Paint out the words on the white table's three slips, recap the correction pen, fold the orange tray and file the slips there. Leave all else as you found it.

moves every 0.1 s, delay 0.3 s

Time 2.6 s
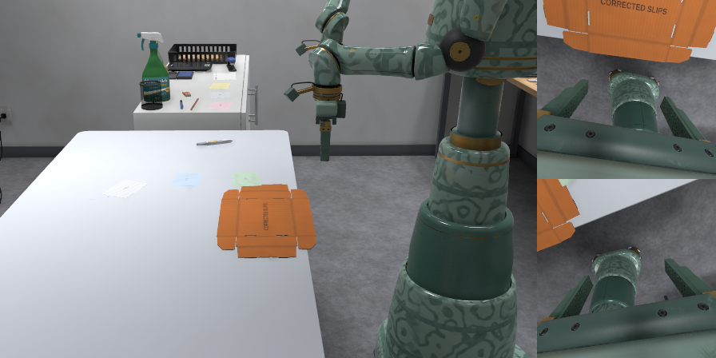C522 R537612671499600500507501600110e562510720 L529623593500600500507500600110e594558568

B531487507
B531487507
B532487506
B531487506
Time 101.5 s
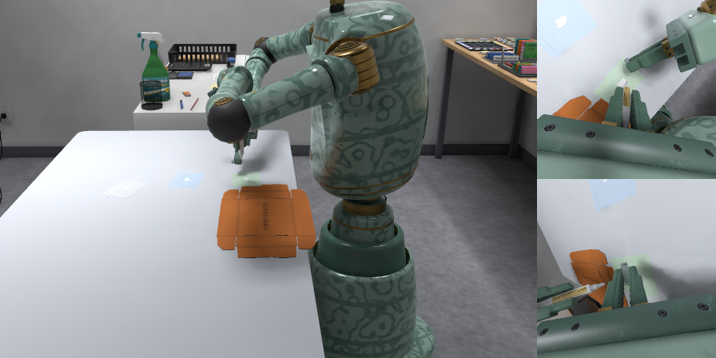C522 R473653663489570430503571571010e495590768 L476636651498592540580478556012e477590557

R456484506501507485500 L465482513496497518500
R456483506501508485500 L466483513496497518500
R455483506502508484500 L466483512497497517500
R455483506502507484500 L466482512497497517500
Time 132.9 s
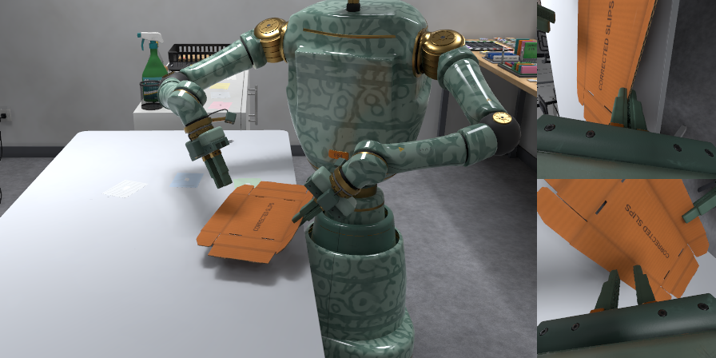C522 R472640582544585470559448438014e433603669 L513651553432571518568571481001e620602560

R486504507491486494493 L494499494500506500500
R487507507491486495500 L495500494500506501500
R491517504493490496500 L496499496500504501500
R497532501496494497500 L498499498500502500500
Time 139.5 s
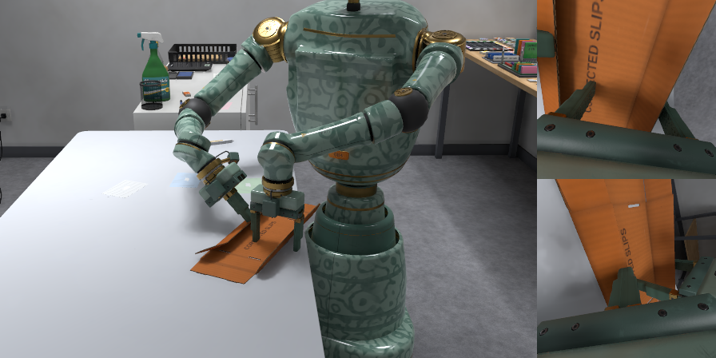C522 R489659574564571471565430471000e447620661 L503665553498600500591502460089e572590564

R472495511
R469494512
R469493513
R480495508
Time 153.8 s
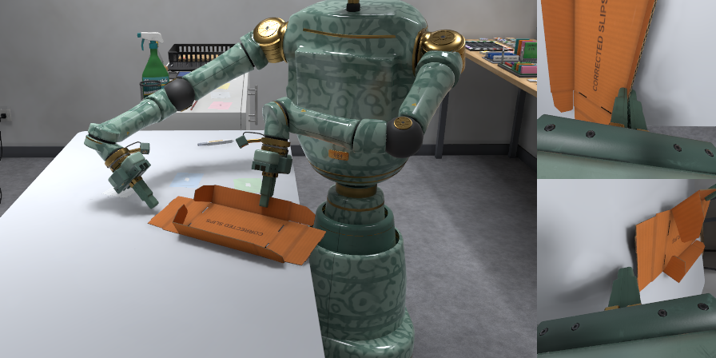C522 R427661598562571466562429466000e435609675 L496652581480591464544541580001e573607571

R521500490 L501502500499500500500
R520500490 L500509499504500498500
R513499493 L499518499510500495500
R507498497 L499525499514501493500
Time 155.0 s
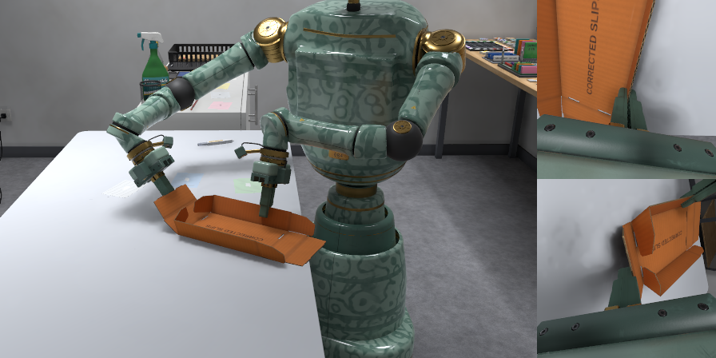C522 R443654589554579470569438462000e434607675 L496660580485595472545532583001e573610572

R512493493504500507500 L500503498511500494500
R510494495503500507510 L500503498514501492500
R508496496504500507509 L499503498514501492500
R508498496505500508525 L499503499513501493500
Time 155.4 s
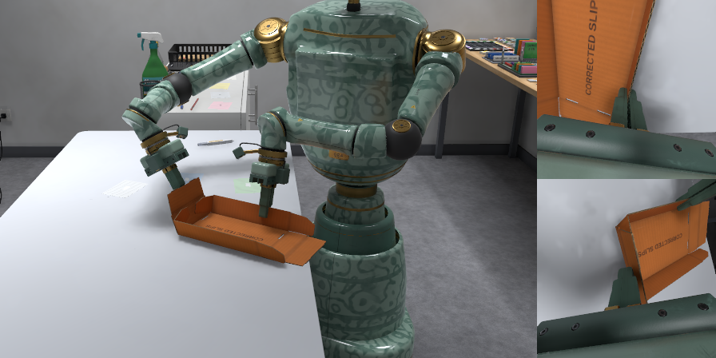C522 R449649586543587476576451458000e433604671 L496660580489598481547522586001e572608573

R507502496506500511500 L500503499508500495500
R505506497507499513523 L500503500503500498500
R504509498508500515500
R505511498509500516500
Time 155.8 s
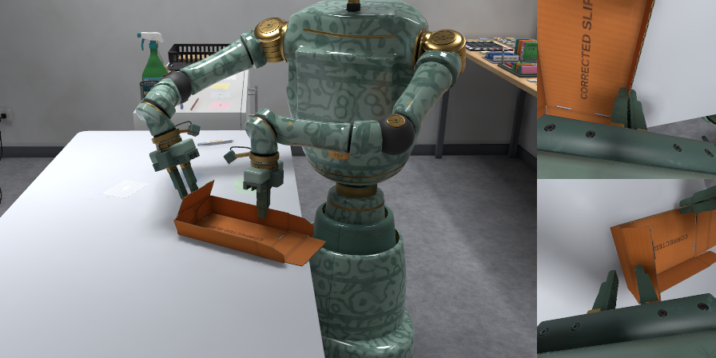C522 R452649584533593482581462455035e433602668 L495660579499600498548502588001e568606573

R504515498509500516500
R503517498508499515500
R502513499505500510500
R501506500502500503497
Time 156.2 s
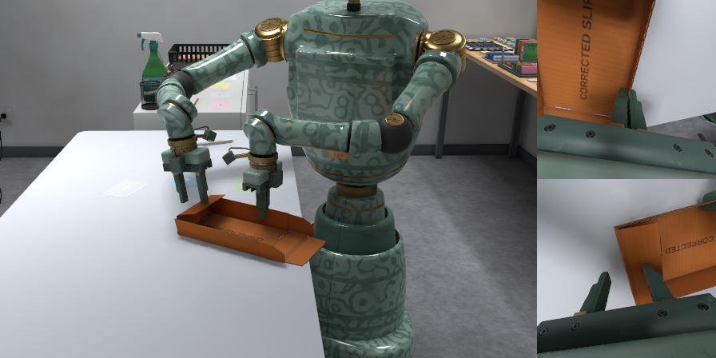C522 R455653583508600495587490452050e437600657 L495660579500600499548501588001e567606574

hold
hold
L501503500
hold
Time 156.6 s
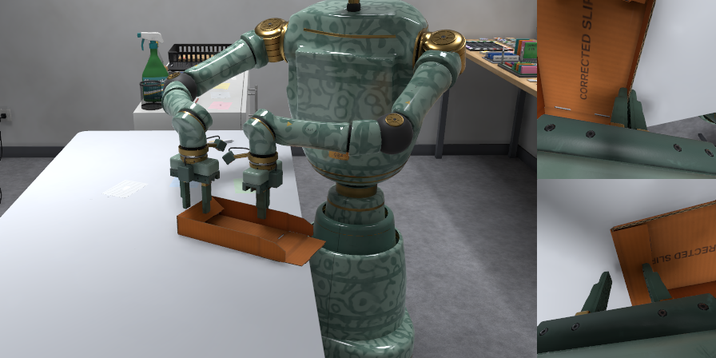C522 R455656583500600500588500452047e439600654 L495660579500600500548501588001e567606574

hold
R500507500501500501496
R501513500501500501491
R501515500500500500500
R499513501500500500481
R494505503
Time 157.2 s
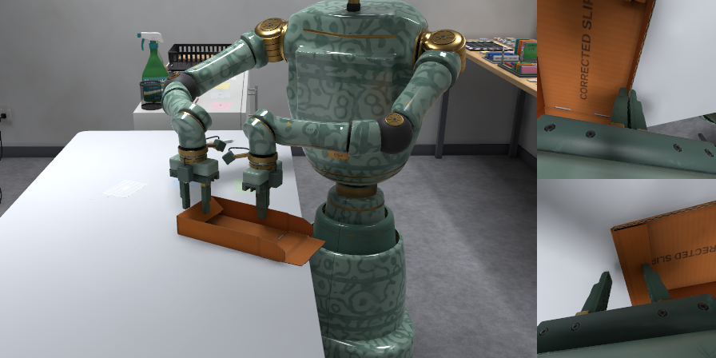C522 R455657583500600500588500452047e439601653 L495660579500600499548501588001e567606574

R490497505500500500493
R488494506
R487492505500500502487
R493493501
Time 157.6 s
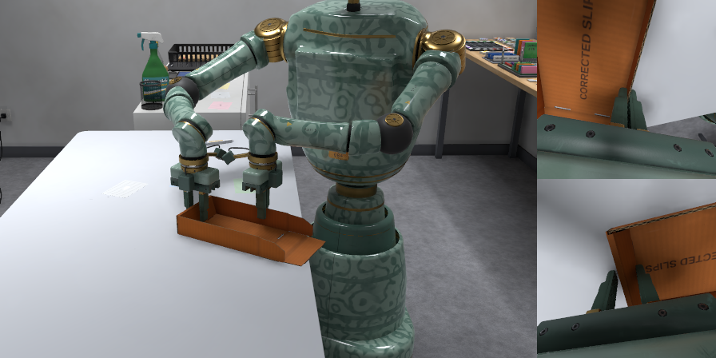C522 R455662583501600500588499452024e439603654 L495660579499600500548501587001e567606574

R499496498500500502485
R502497496
R502497497
R502496498500500500500
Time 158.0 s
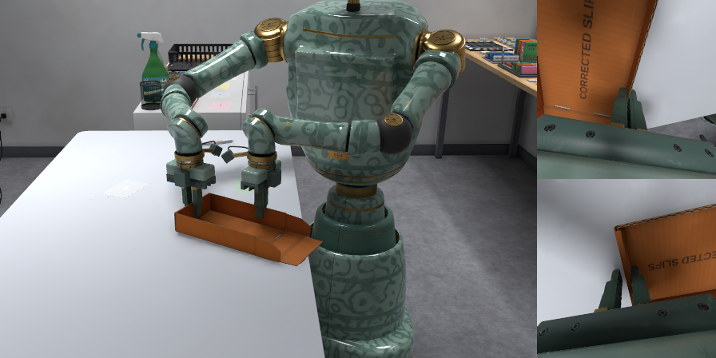C522 R454660584501600500588499452007e439602655 L494660580498600500549501587001e567606574

R501497499
R501501499
R501506500
R500509500
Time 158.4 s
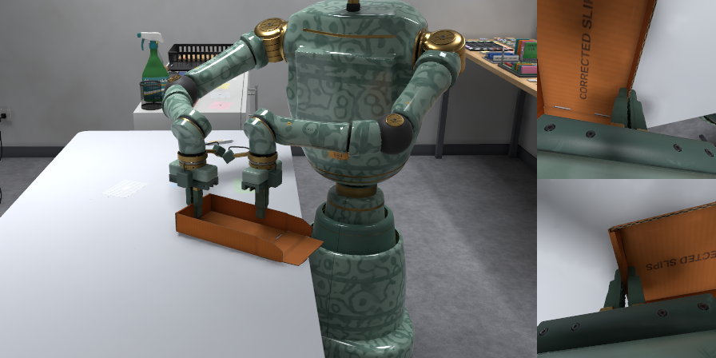C522 R454660583499600500587501451006e439602654 L495660579498600500549501587001e568606574

R500509500
R500510501
hold
hold
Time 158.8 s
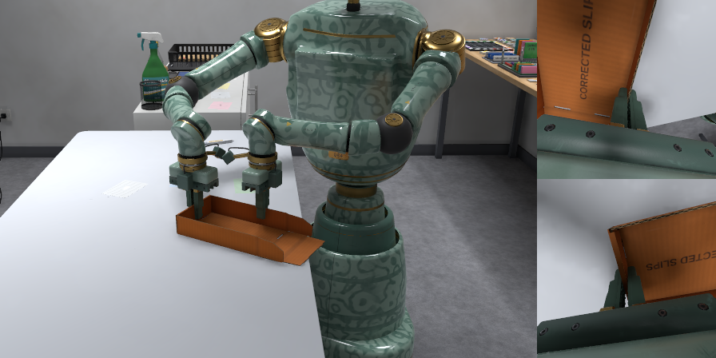C522 R455661583500600500588500452006e440603654 L495660579499600499549501587001e567606574

hold
R500507500 L502502499501500499511
R501505500 L502501499501500499522
R501502500 L501499499
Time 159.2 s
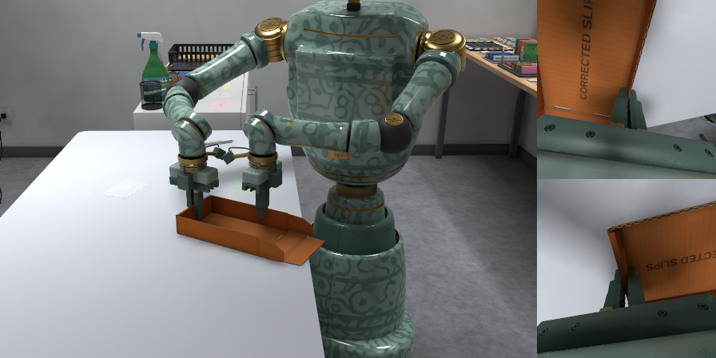C522 R455662583500600500587500451006e440603654 L495660579499600499548501587001e567606574

R502500499 L500494499
L501478499500501500500
L502465498499503501500
L504470495499508502500
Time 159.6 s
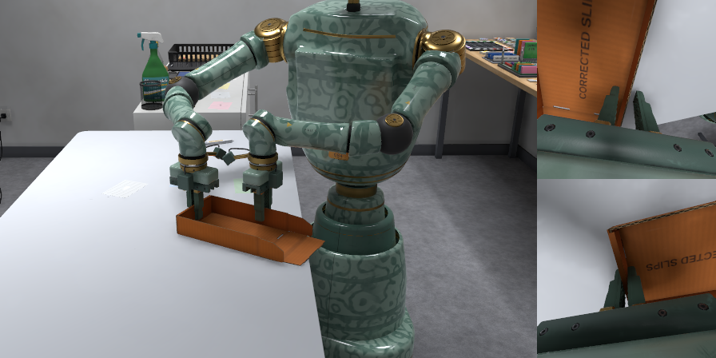C522 R455662583500600500588500452006e440603654 L495660579500600500548500588023e567606574

L507483492499513503496
L508492489499517504500
L509496488499518504500
L509496488499518504500e516509496
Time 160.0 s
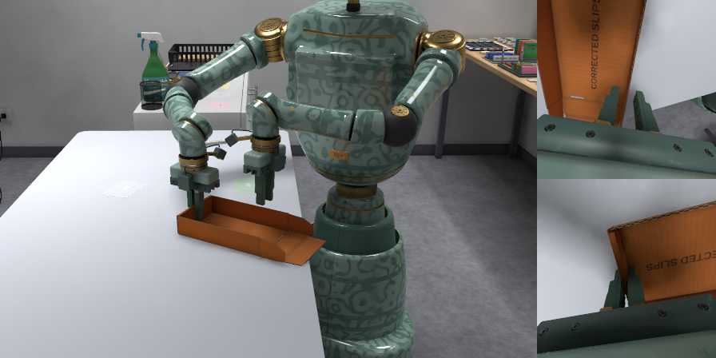C522 R455662582500600500588500452006e440603653 L497648577497600499558503581019e570600569

L509496488499518504496
L509497489499518504500
L509497489498519504500
L509496489498519504500
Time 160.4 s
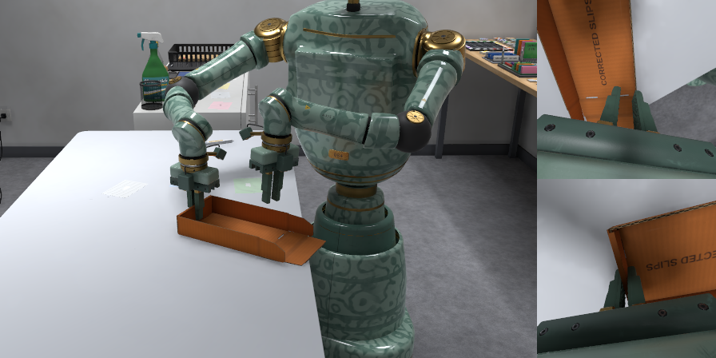C522 R455662582500600500588500452006e440603653 L501646571490599499578509562015e577603567

L509496488499518504496
L509497488499518504500
L509497489499518504500
L509496489499518505500
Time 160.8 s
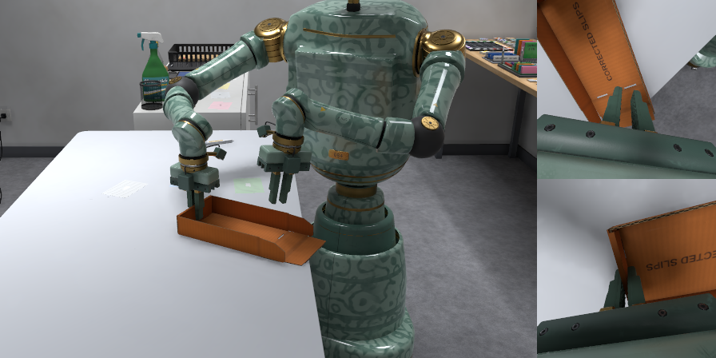C522 R455662582500600500588500452006e440603654 L505644566483599501592515537011e584606565

L509496490499518505497
L509496489498519504500
L509496489498519504500
L509496489499518504500e510506501
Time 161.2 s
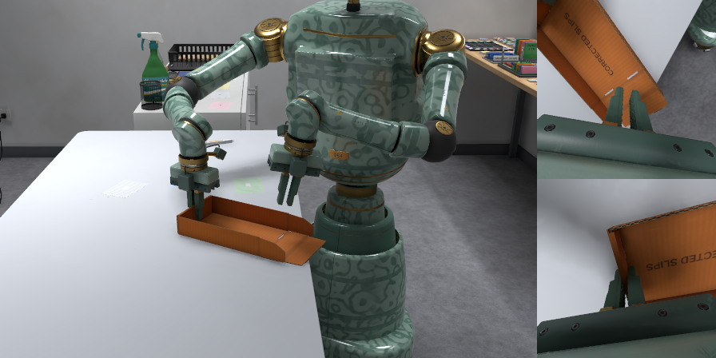C522 R455662582500600500588500452006e440603654 L508643561477597505597522510007e591608564

L509496489499518504500
L509496489499518504500
L510496490499518505493
L510496490499519505500
